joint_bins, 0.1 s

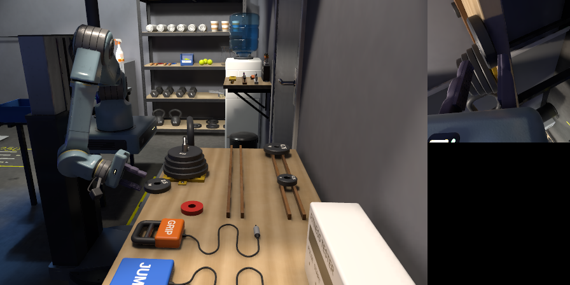R joints 74 61 -14 111 69 93 74, 281 -460 7, 92 0 -40, -40 0 -92, 34. Torso joints 510. Base. Camera 560 -1329 424, -7 95 -31, 100 7 -1

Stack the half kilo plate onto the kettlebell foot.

136 134 137 125 123 137 118 119 128 128 128 128
